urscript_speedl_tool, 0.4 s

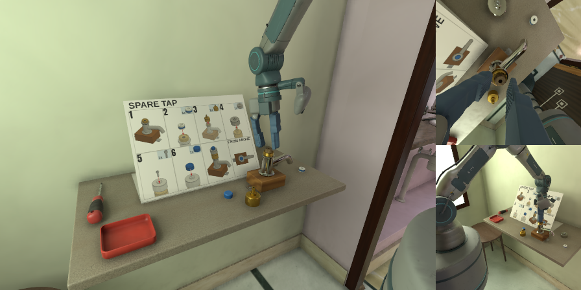R 177 237 637, 17 98 -13, 80 -21 -56, 32. Base. Camera 381, 1 36 93, 100 -2 0

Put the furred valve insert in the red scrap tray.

speedl(in_tool([0.001, -0.014, 0.028, 0.00, 0.00, 0.00]), a=5)
rq_move(164)
set_base([0.000, 0.000, 0.000])
